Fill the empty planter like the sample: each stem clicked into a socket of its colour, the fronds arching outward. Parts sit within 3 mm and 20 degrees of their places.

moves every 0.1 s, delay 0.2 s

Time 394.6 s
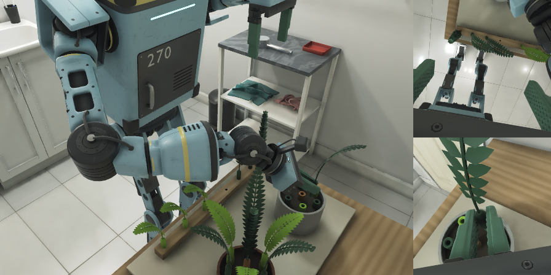C538 R565645385580560500500500400011e445608375 L533574422500600500435500424110e555552487

R503510500
R501511500
R500512500
R500510500
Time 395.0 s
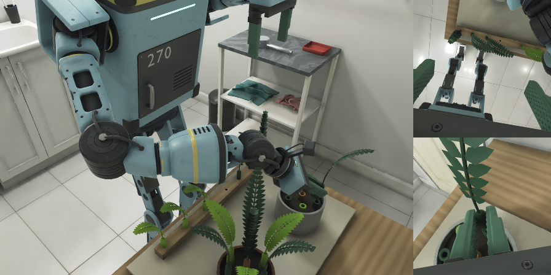C538 R568649385580560500500500400011e447609377 L533574422500600500435500424110e555552487

hold
hold
hold
R499505500
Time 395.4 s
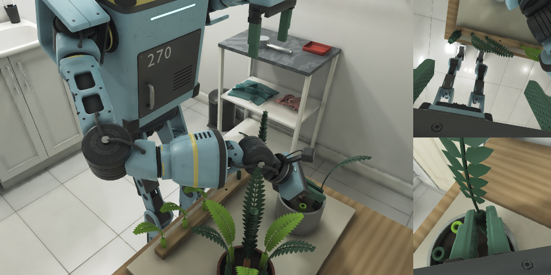C538 R568652385580560500500500400011e448611377 L533574422500600500435500424110e555552487

R499510500
R500513500
R499514500
R499517500
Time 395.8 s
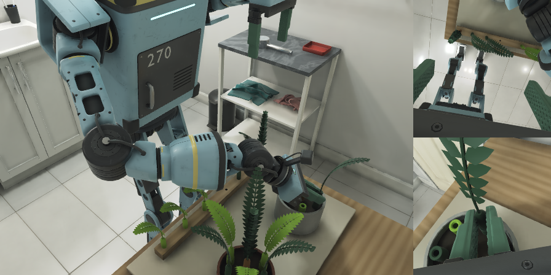C538 R568654385581559500500500400011e447612378 L532573422500600500435500424110e555552487

R499519500
hold
R499519500
hold
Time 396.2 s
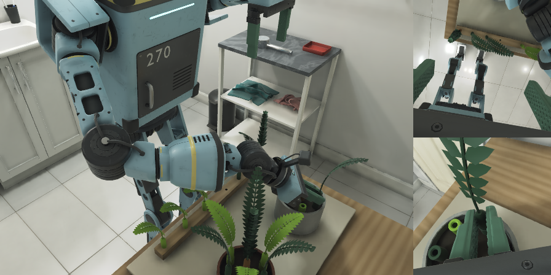C538 R568654385582558500500499400011e447612378 L532574422500600500435500424110e555552487

hold
R500513500
R500507500
R500504500
R500501500501500503510
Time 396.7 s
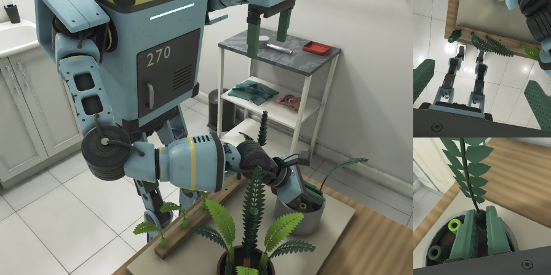C538 R568654385581558500500499400011e447613378 L532574422500600500435500424110e556553487

R500501500501500503507
hold
hold
hold
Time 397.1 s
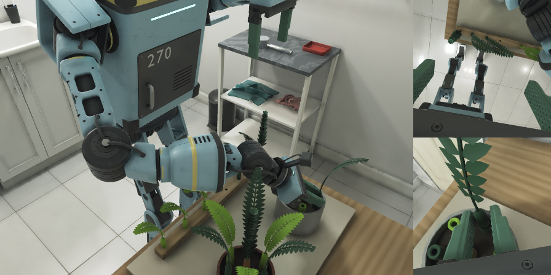C538 R568654385580560501501500400018e447612378 L533573422500600500435500424110e556552487

hold
hold
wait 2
R499502501
hold
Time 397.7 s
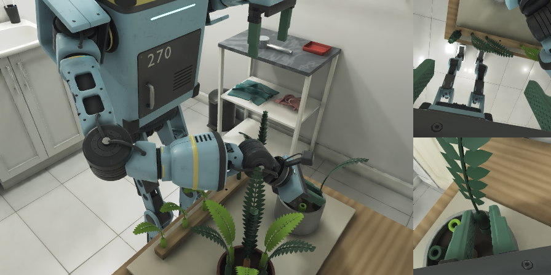C538 R568654385580560501500500400018e448612378 L533573422500600500435500424110e555552487

hold
hold
R497500500
R493499500
R488499499e489497495
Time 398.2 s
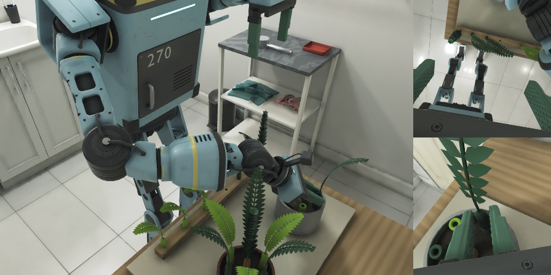C538 R568654385580560501501500400018e447612378 L533573422500600500435500424110e555552487

R484497500e485497493
R479488499500504500500e479499492
R473480500500508500508
R468470499500511500500
